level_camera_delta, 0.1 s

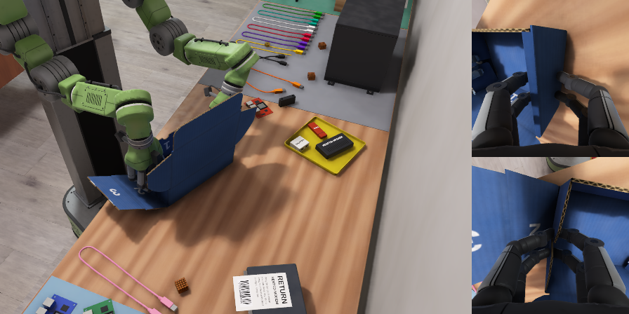R -205 845 717, 2 100 0, 57 -1 82, 0, tips 19 2 141, 18 14 144, -18 6 142, -18 -6 142. L -40 852 888, -30 88 -38, 63 48 61, 27, tips 19 16 143, 18 -27 145, -18 -27 145, -18 15 143. Base. Camera 891, 2 72 69, 100 -3 0

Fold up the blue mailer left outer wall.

R499509500500500501500t500519487i500464478m500472482r500528481 L501509502502500501484t500492497i500526492m500529490r500483493 B500500500
